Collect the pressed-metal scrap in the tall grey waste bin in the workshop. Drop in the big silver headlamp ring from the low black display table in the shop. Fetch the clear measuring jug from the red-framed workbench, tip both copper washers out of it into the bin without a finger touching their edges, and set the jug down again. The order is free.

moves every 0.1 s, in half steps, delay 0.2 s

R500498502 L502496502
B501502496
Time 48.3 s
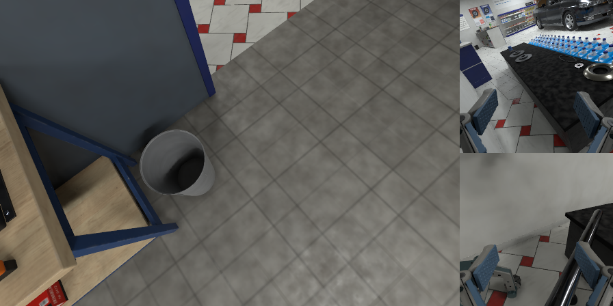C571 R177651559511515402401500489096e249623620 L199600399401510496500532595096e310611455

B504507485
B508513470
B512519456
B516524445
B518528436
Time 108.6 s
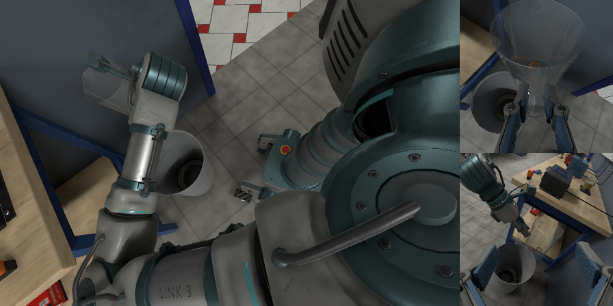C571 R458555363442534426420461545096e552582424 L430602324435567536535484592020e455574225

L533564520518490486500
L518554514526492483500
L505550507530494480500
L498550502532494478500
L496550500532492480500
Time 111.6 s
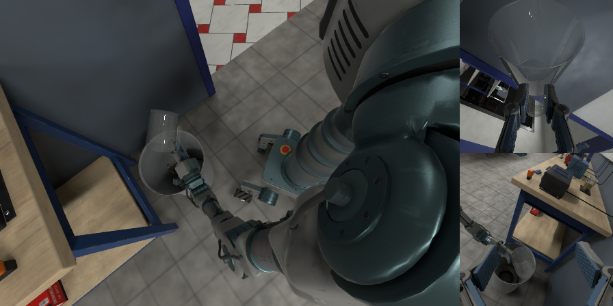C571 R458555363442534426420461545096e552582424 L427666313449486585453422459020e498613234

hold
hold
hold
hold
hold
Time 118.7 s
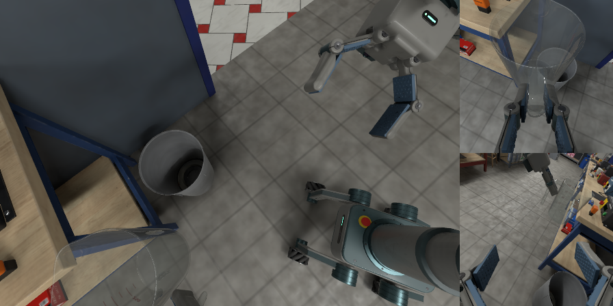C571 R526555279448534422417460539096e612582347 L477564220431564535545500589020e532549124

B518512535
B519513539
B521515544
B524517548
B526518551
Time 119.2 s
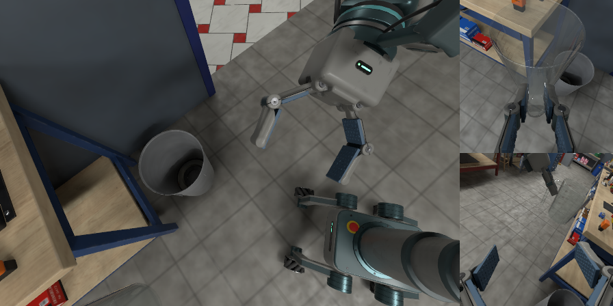C571 R510555263457534417413461529096e591582341 L468564199428564527535500594020e534549111

B528519555
B529521559
B530522562
B532523566
B533524568
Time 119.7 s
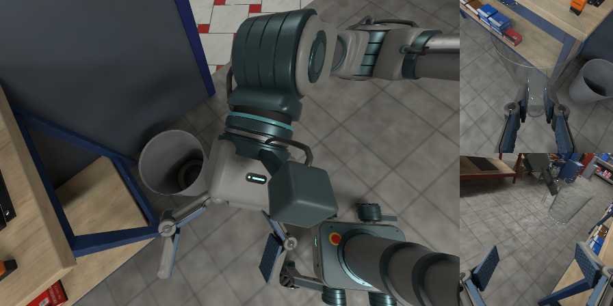C571 R486555229476534409408461509096e543582320 L459564158424564510513500599020e544549083

B536526572
B536527574
B538528577
B539529579
B540529581
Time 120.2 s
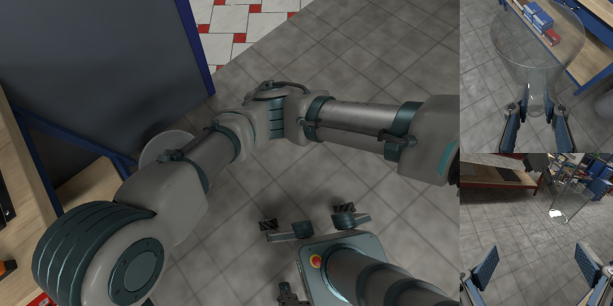C571 R468555183501534406409461484096e498582285 L461564106424564490487500599020e563549057

B539530582
B541531585
B541531584
B542531585
B542532587
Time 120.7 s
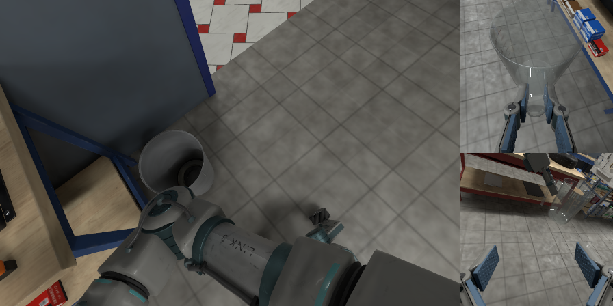C571 R463555125530534411418461457096e460582230 L480564050431564467457500590020e592549034

B542532587
B542532588
B543532588
B542532587
B542532588
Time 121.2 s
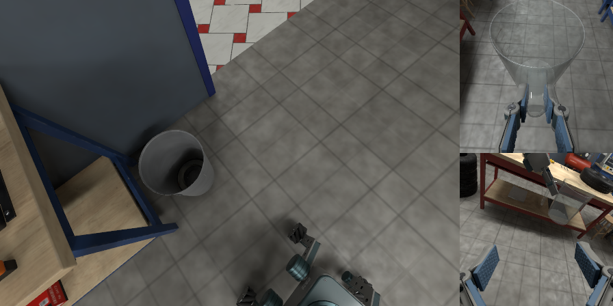C571 R477555065557534425437461433096e440582164 L517564000445564447430500572020e629549020

B541531586
B542531585
B541530583
B540530583
B539529580
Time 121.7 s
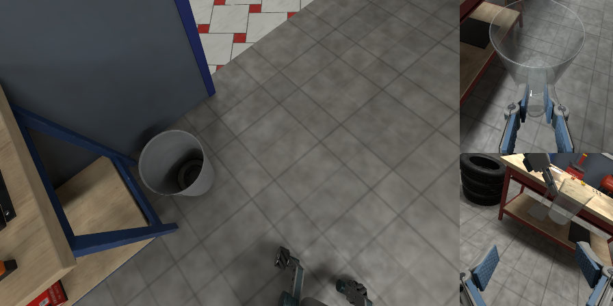C571 R506555018576534445459461418096e441582109 L563564000463564433413500549020e660549018

B538528578
B537527575
B536527574
B535526571
B533525568
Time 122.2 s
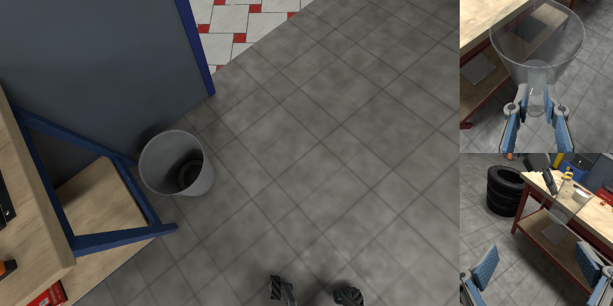C571 R553555000590534473487461409096e464582037 L623564000486564424402500518020e701549029

B532523566
B530522562
B529520558
B528519555
B525518550
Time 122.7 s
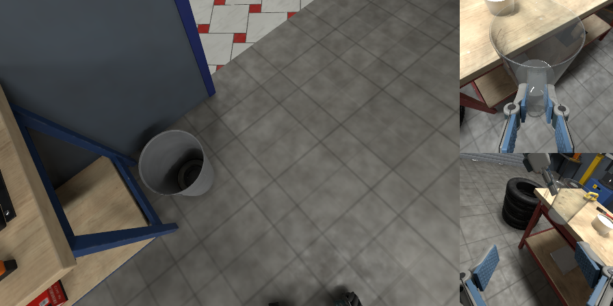C571 R592555000594534494508461408096e488582003 L667565000503564423400499495020e721549041

B523517546
B521515542
B519513539
B517511534
B515510530
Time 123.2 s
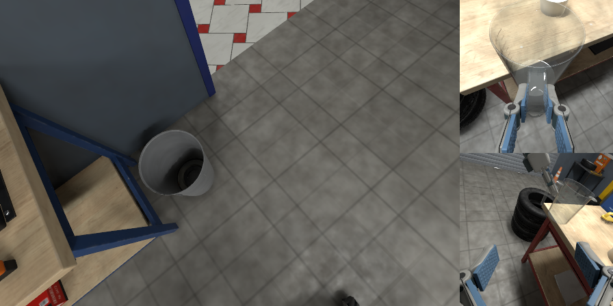C571 R626555000593534511525461412096e516582000 L703564000518564425403499477020e738549056

B513508525
B511507521
B508505516
B505504512
B503502507
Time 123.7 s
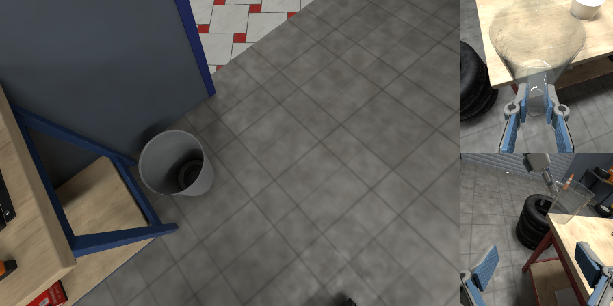C571 R647555000591534522535461415096e536582000 L724565000526564428406499466020e747549067

hold
hold
L497498488
L501502474
L506506451
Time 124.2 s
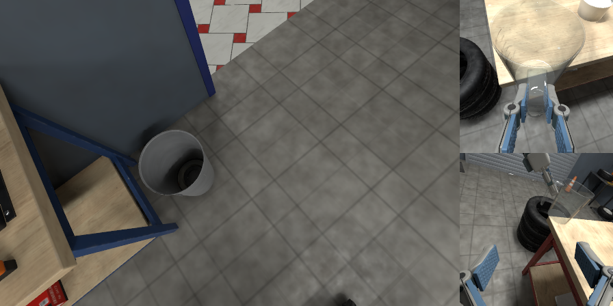C571 R650555000591534523536461416096e538582000 L726565000527564428407500464020e748549067

L508510433
L508512418
L510516412
L510520414498498498500
L509526424
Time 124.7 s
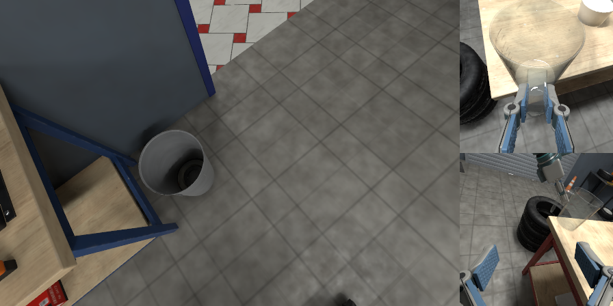C571 R650555000591534523536461416096e538582000 L729568000527564429407500464020e745551056

L509536442
L507546459
L505552475
L504550485
L503540494
